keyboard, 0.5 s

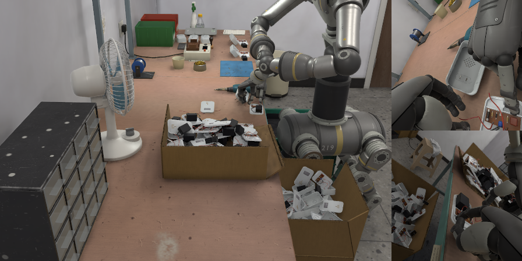R 284 781 1703, -4 99 -12, -35 -13 -93, 0, tips 28 66 79, 24 92 102, 4 33 53, -8 32 50, -18 31 46. L 215 747 1627, -4 99 -12, 73 -5 -68, 14, tips 12 -26 105, 20 -53 105, 5 -53 105, -8 -34 56, -18 -33 50. Camera 1533, 0 48 88, 100 1 0

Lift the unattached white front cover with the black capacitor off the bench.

R> index 0 1 -1 L> f6 w1 k2 e14 j7
